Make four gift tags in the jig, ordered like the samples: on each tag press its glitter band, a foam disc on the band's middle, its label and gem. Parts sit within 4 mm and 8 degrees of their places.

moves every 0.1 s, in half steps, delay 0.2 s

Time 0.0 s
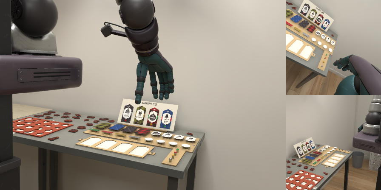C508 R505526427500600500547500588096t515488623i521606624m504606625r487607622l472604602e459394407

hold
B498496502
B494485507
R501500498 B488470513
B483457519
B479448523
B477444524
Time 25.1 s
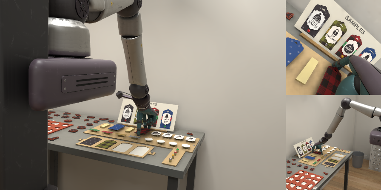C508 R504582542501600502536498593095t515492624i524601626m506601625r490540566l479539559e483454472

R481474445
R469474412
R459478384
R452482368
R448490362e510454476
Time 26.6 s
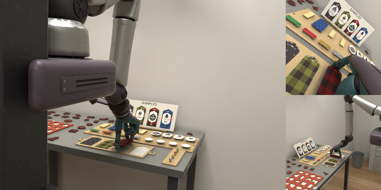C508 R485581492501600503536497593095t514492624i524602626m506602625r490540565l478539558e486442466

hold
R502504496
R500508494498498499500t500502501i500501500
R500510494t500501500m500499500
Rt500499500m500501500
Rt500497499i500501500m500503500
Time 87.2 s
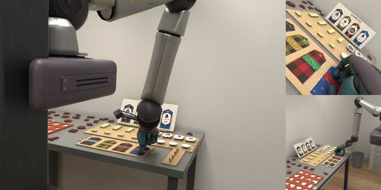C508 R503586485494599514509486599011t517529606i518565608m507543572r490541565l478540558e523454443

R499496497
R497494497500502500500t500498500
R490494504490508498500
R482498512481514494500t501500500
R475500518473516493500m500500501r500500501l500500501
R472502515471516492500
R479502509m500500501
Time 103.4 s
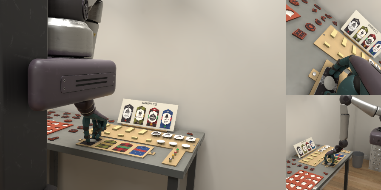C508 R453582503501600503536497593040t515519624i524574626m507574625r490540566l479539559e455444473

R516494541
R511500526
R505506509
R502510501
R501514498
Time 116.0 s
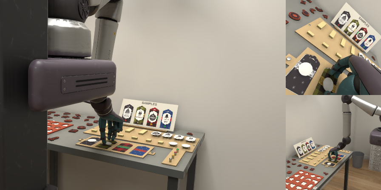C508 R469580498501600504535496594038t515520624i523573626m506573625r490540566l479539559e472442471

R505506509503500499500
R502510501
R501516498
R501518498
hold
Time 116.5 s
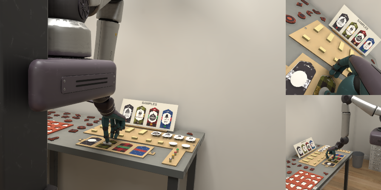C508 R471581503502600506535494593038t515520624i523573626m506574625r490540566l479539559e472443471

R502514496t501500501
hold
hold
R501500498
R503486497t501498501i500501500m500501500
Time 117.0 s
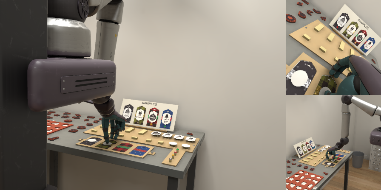C508 R471581503502600506535494593038t515520624i523573626m506574625r490540566l479539559e472444471

R520474498
R545464497500500500500
R580464496
R607472496t499500500
R626482497
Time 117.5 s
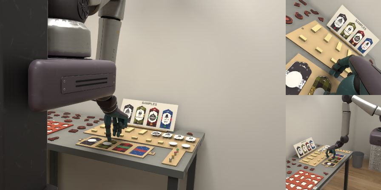C508 R475578503502600505535494593041t516519625i523574626m506574625r490540566l479539559e474441470

R634488499497500501500
R637492497
R637496497
R638502496497502501500
R635506497
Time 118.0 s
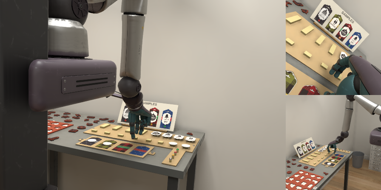C508 R499575503501600504535496594041t515519625i523574626m506574625r490540566l479539559e490438462

R637508497497500501500
R633510496
R614512497
R588510497498500499500
R553508498
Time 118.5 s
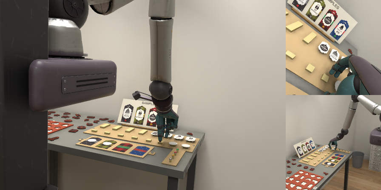C508 R526576503501600502535498594041t515519625i523574626m506574625r490540566l479539559e510441451

hold
hold
hold
hold
hold
hold
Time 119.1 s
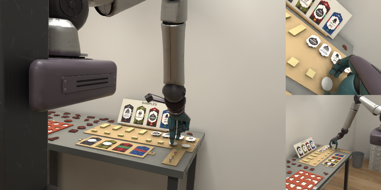C508 R535578503501600501535498594041t515519625i523574626m506574625r490540566l479539559e517445445

R496498498
R496498500
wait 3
R498510499502500501500
R498520499
R498524499
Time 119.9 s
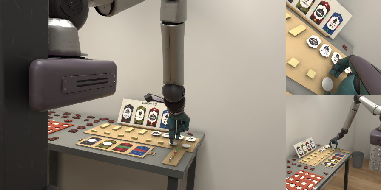C508 R534578503501600501535498594041t515519625i523574626m506574625r490540566l479539559e517444445

R501520498
R501512498
R499508497
hold
hold
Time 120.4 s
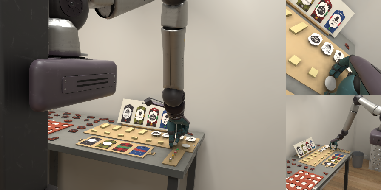C508 R534582503500600502535498594041t515519625i523574626m506574625r490540566l479539559e518448446

hold
Rt500506500i500495500m500495500
hold
Rt500503500i500498500m500499500
Rt500504499i500499500m500499500r500500499
Rt500503499m500499500r501500500
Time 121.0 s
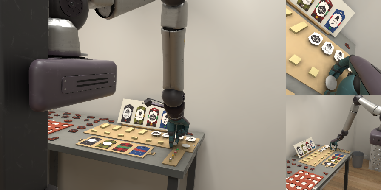C508 R534582503500600502535498594034t515522625i523570626m506570625r490540566l479539559e518448446

R500498500t500504499
R502498501t500502500r500500501
R501496503
hold
R501496503
Rt501503499
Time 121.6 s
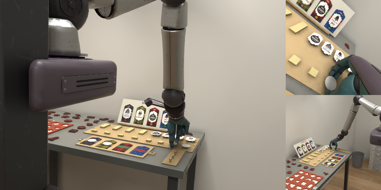C508 R534582504500600502535498594032t515523625i523570626m506570625r490540566l479539559e518448446

R501496503
Rt501505499
R499498502t500503500
hold
R500498500i501498499m500499500
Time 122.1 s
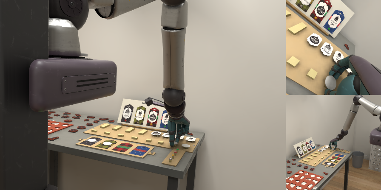C508 R535582504501600502535498594031t515525624i523570626m506570625r490540566l479539559e518448446

R500496500
hold
R498494499
R499490497
R495486496i499499500
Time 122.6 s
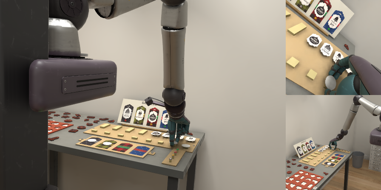C508 R535581505500600502535498594030t515524625i524569625m506569626r490540566l479539559e518448446

R482480491t500502499
R462478487i499498500m501499499
R429476478
R397478471
R376482465m500499500
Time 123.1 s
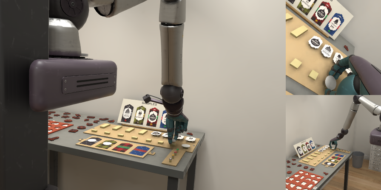C508 R532578504500600502535498594030t515524624i524569625m507569625r490540566l479539559e517445446

R369488462
R367496461
R367504461e426494550
R367512461t500503500
R372520463m499499500
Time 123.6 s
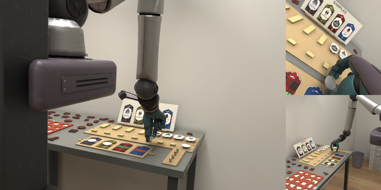C508 R508576497500600503535497594030t515524624i524569625m507569625r490540566l479539559e503438455

R396524469
R425524476
R458518485
hold
hold
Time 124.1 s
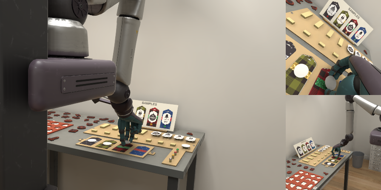C508 R487580491501600502535498594030t515524624i524569625m506569625r490540566l479539559e490441464

hold
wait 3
Rm501500500
R503498497
Ri500498500
Rm500499500
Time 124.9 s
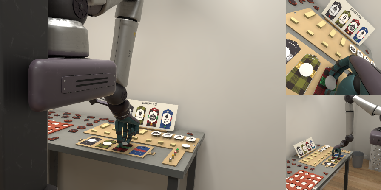C508 R485581491501600502535498594030t515524624i524569625m506569625r490540566l479539559e488443465

hold
hold
R501504498
R502510496t500498500i500502500m500504500
Ri500503500
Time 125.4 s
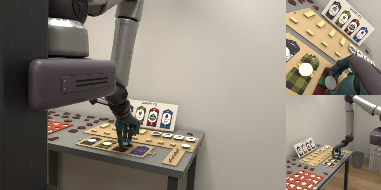C508 R486581491501600502535498594030t515524624i524569626m507569626r490540566l479539559e489442465

R501506498t500497500i500504499m500504499
R501502498t500497500m500502500
hold
hold
Ri500500501m500499500
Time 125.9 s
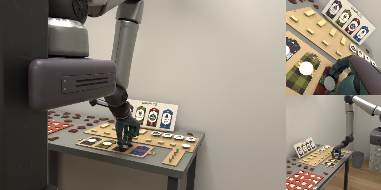C508 R486582491501600502535498594037t515521624i524573625m507574625r490540566l479539559e489444466

Rt500498500
hold
hold
R500490500503500499500
R502482505505500498500
R510480523508500497500
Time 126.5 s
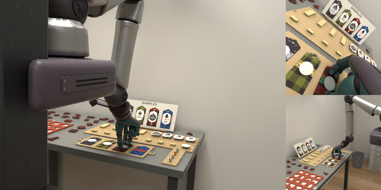C508 R486582491500600502535498594038t515521624i524573626m507573625r490540566l479539559e489444466

R516486539510500497500
R515496538t500501500
R510502523
R503508508
R502510501
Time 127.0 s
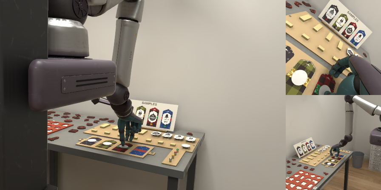C508 R488580496502600507535493593039t515520624i524573626m507573625r490540566l479539559e489443465

R501514498
R501516498
R501516498
hold
Rt501500501
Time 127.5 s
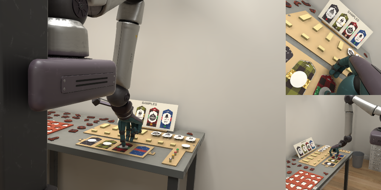C508 R488581497502600507535493593038t515520624i524573626m507573625r490540566l479539559e489444466

hold
hold
R499500497
R503488497t501499501i500501500m500501500
R522474498
R550464499501500498500t501498500
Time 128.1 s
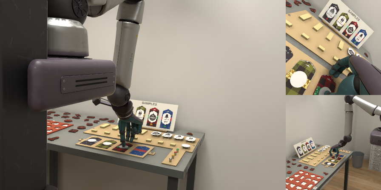C508 R488581497501600506535494593038t515521624i524573626m507573625r490540566l479539559e489444466

R587462499t500499500
R619470499497500501500
R642480502
R651490501
R653496502497500501500
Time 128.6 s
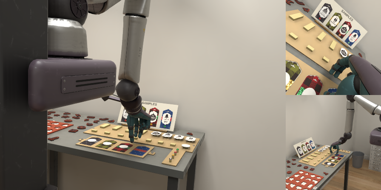C508 R498576497502600506535494593041t516519625i524574626m507574625r490540566l479539559e495439460

R653502502
R652506504497500501500
R646510501497500501500
R626512499
R598512499
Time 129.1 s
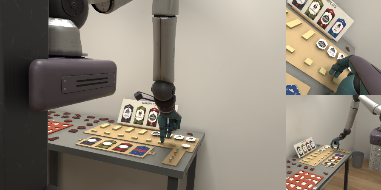C508 R528575498501600504535496594041t516519625i524574626m507574625r490540566l479539559e514440446

R561508499498502499500
hold
hold
hold
hold
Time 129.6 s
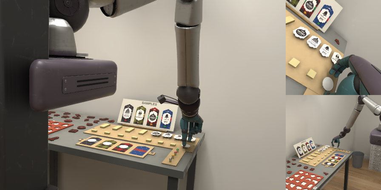C508 R547578498500600502536498593041t516519625i524574626m507574625r490540566l479539559e526447435

hold
hold
R496498498
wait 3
R497510501500498500500
R499522502
R499526502
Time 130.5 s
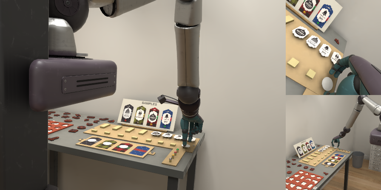C508 R547578498501600502536498593041t516519625i524574626m507574625r490540566l479539559e526447435

R500522500
R500514500
hold
hold
hold
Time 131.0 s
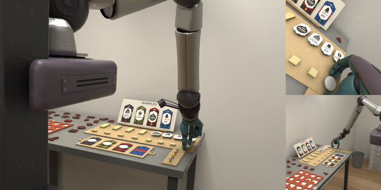C508 R547582499500600502535498594041t516519625i524574626m507574625r490540566l479539559e527451436

Rt499504499i500498499m500499499
Rr500500499
R498500499m500499500l500501499
Rr500501498
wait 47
R500498500
R499498502
R501496503
hold
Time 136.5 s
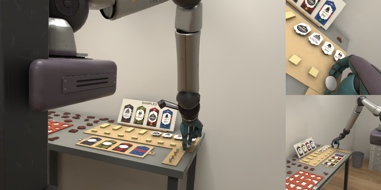C508 R547582499500600502535498594036t515522624i524572625m507573625r490541564l479540558e527451436

R501496503
hold
hold
R499496502
R499496502
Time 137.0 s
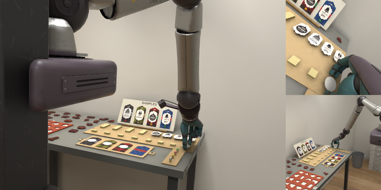C508 R547582500500600502535498594037t515521624i524572625m507573625r490541564l479540558e527451436

hold
R499496502
R499496502
hold
R498492499i500501500m500499500r500499501l500499501
R497488497
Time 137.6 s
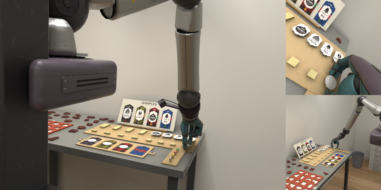C508 R547581500500600502535498594036t515522624i524572625m507573625r490541564l479540558e527451436

R490484492
R477478488r500500499l501500499
R450478480
R419476471
R395480461
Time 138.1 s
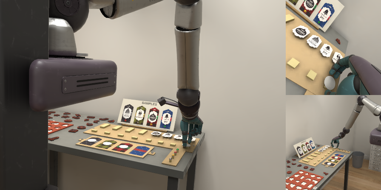C508 R546579500500600502535498594036t515522624i524573625m507572625r490540565l479539559e526449436

R383486459
R378494455e441470549
R378500455500498500500e444482548
R378508455e447496550
R377516457e448510554
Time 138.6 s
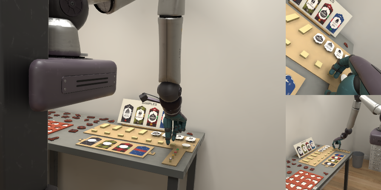C508 R527576493500600503535497594036t515522624i524573625m507572625r490540564l479539558e515440445

R393522461500500500500
R418526469
R450522480
R474514489
hold
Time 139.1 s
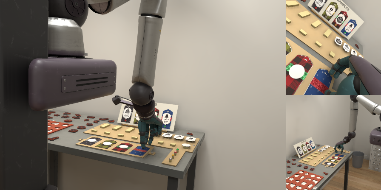C508 R505579486501600503535497594036t515522624i524573625m507572625r490540564l479539558e505441455

hold
hold
hold
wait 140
R510486502
R525474508m500501500
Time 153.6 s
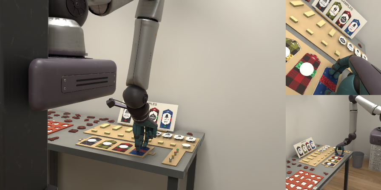C508 R502581484501600503535497594036t515522624i524573625m507572625r490540564l479539558e504443456

R555464518t500498500i500501500m500502500r500500501l500500501
R584466528t500496500i500502500m500503500
R609472536m500503500r500500502
R620482540l500500501
R624490540
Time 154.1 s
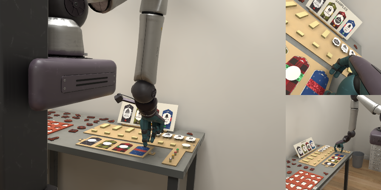C508 R510576488501600503534497594040t515520624i524574625m507574625r490540565l479539559e506439452

R624496540500502500500
R624504540
R622508541
R603512533
R580510526
